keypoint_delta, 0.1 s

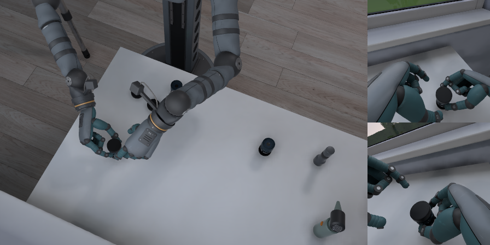R -194 1044 381, 73 57 -38, -46 0 -89, 18, tips 14 23 124, 15 68 125, 7 44 64, -10 41 57, -22 41 52. L -152 978 369, -48 85 22, 41 0 91, 44, tips 15 -6 124, 15 -87 125, 7 -43 74, -10 -40 66, -22 -39 59. Camera 1105, 1 91 41, 100 -1 0

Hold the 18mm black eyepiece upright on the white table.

R506499501495499489509499515t505541483i507460480m500500499r499500500l500500500 L499500500503500504499500496t500501500i500500500m500500500r500500500l501500499
